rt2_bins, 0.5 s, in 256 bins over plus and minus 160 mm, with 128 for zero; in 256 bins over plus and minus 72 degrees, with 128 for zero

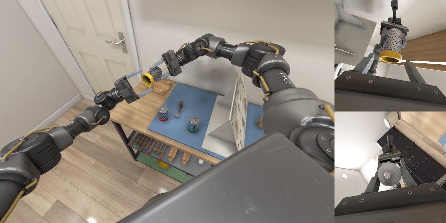R 612 -215 271, -6 97 -25, -43 -25 -87, 51. L 581 -156 271, -19 -92 36, 43 25 87, 85. Base. Camera 119 -34 628, 57 -28 -77, -45 -90 0

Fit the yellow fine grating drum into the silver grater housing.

0 128 128 128 128 128 128 159 128 127 128 128 128 128 151 128 128 128
